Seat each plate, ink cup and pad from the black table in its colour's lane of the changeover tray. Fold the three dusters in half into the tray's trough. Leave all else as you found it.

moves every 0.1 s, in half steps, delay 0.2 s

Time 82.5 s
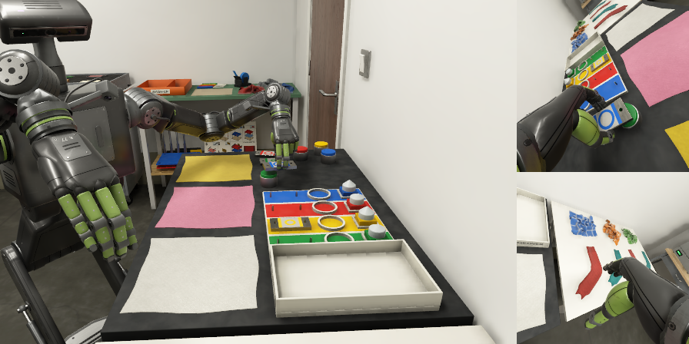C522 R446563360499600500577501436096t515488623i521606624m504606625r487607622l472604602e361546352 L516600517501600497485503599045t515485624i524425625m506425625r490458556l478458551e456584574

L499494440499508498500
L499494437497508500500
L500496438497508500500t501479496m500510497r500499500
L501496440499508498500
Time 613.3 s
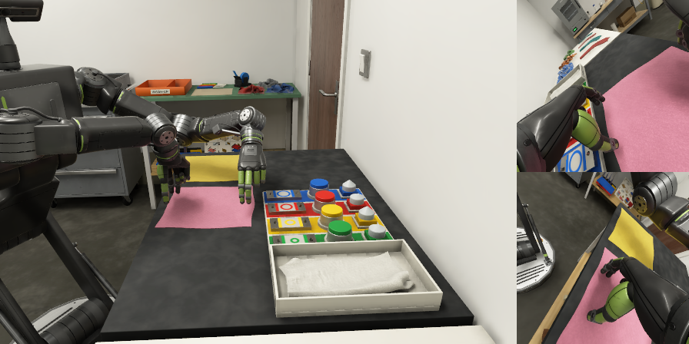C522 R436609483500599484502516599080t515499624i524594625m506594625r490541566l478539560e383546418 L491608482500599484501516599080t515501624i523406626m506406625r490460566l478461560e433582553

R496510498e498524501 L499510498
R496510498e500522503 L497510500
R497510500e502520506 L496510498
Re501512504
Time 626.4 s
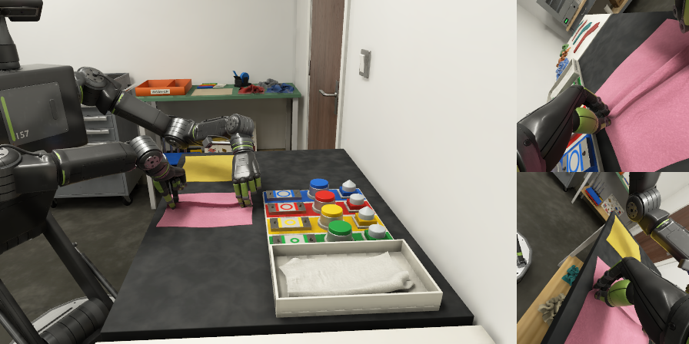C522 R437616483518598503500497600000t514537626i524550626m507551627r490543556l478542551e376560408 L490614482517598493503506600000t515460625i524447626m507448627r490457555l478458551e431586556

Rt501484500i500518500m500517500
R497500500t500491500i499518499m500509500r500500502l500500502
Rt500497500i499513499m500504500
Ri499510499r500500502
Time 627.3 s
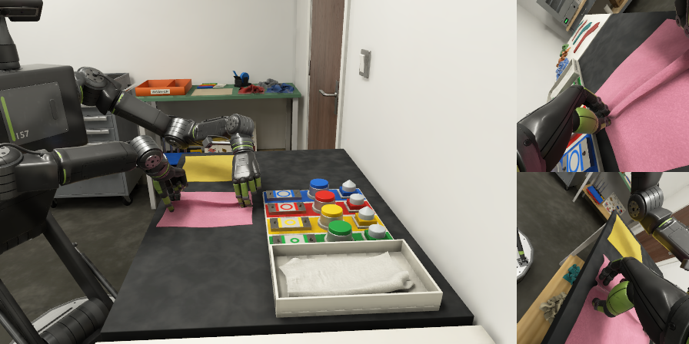C522 R437616483517598502500498600036t515523624i523578625m506571625r490540566l479539559e376560408 L490614482517598493503506600000t515460625i524447626m507447627r490457555l478458551e431586556

Rt501507498i500496499m500497499r500500497
Rt499491502i500496501m500504501r500500502l500500502
Rt499489502r500500502l500500502
Ri500498501m500504501
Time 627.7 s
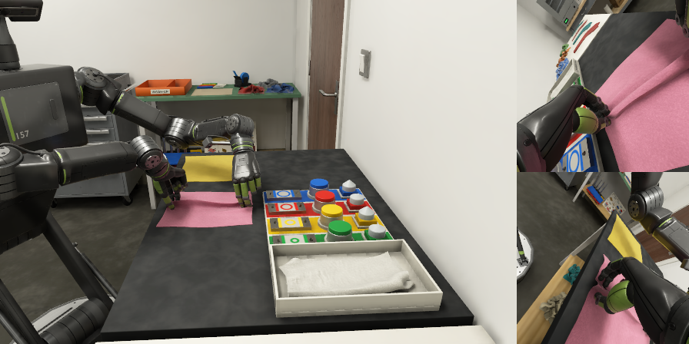C522 R437616483517598502500498600020t516534623i523573625m506566624r490540563l479539557e376560408 L490614482517598493503506600000t515460625i524447626m507447627r490457555l478458551e431586556

R497498500t500504500i500494500m500495500r500500502l500500501
R497496502t500506500i500493500m500495500
R498494504m500495500
Rt500504500i500493499m500495500
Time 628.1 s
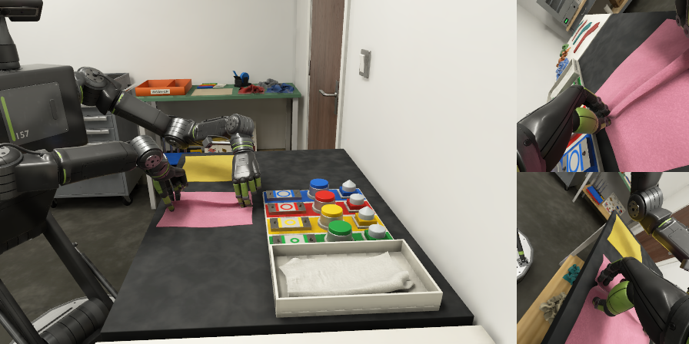C522 R437616483517598502500498600026t515527624i523569626m506568625r490540566l479539559e376560408 L490614482517598493503506600000t515460625i524447626m507447627r490457555l478458551e431586556

Rt500504500i500493499m500495500
Rt500504500m500495500
Rt500504500i500496500m500495500
Rt500504500i500496500m500495500
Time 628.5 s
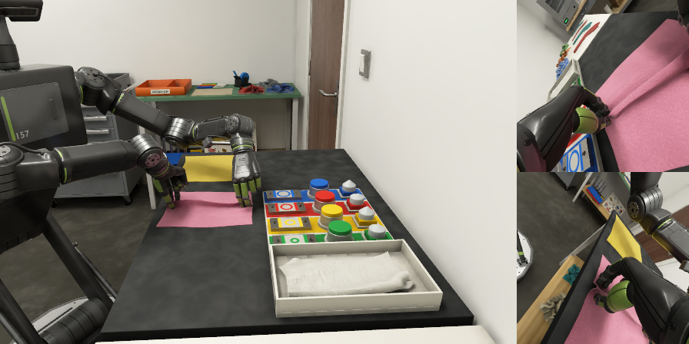C522 R437615484517598502500498600012t515533624i523560625m506561625r490540566l479539559e377559409 L490614482517598493503506600000t515460625i524447626m507448627r490457555l478458551e431586556

Rt500504500i500496500m500495500
Rt500505500i500496500m500495500
Rt500505500i500496500m500495500
Rt500505500i500495500m500495500
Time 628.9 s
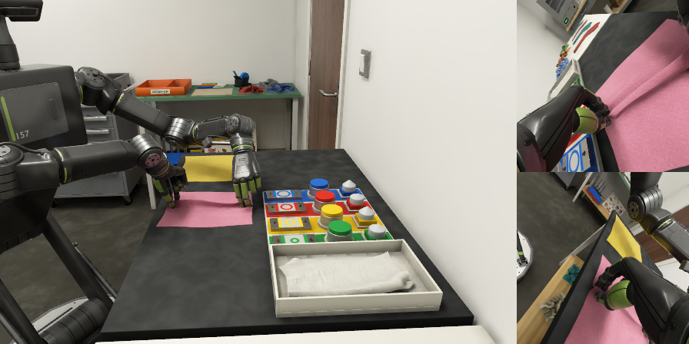C522 R437615484517598502500498600003t515537625i523555625m506556625r490540566l479539559e377559409 L490614482517598493503506600000t515460625i524447626m507447627r490457555l478458551e431586556

Rt500507500i500494500m500494500
Rt500508499i500494499m500493499
Rt500506498i499497499m499497498
Rt501512496i498495498m499494496r500500498l500500499
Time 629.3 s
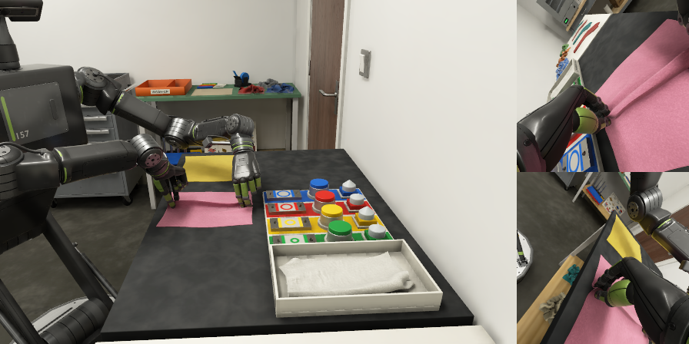C522 R437615484517598502500498600000t515538626i524552626m507552627r490540566l479539559e377559409 L490614482517598493503506600000t515460625i524447626m507447627r490457555l478458551e431586556

Rt501517495i498493498m499492496r500500497l500500497
Rt501517495l501500497
Rr500500497
Rr500500497l501501498
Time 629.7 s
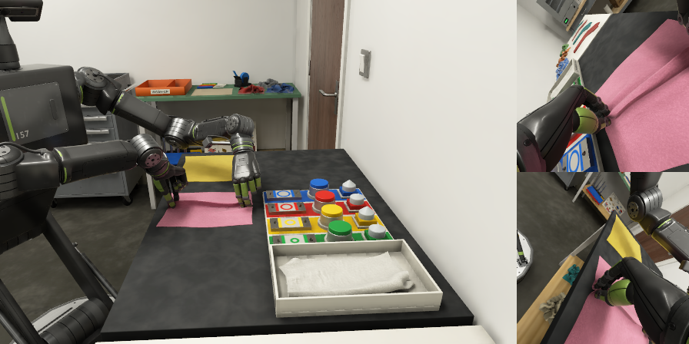C522 R437615484517598502500498600000t515539626i524551626m507552627r490540564l478539558e377559409 L490614482517598493503506600000t515460625i524447626m507447627r490457555l478458551e431586556

Rl501500498
Rr500500497l500500498
Rr500500497l500500498
Rl500500498
Rr500501497l500501498
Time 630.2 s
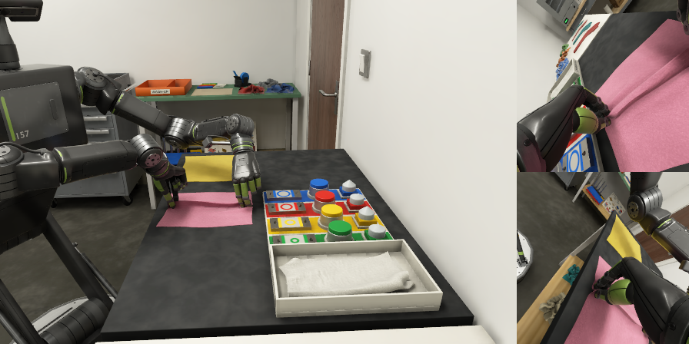C522 R437615484517598502500498600000t515539626i524550626m508552627r490540560l479540554e377559409 L490614482517598493503506600000t515460625i524447626m507448627r490457555l478458551e431586556

Rl500501498
hold
Rr499501499l500501499
hold
R497492500r500501499 L498496501
R497482500499500498500r500502499 L497484500502500499500
R497470500499502496500 L497472500502500496500
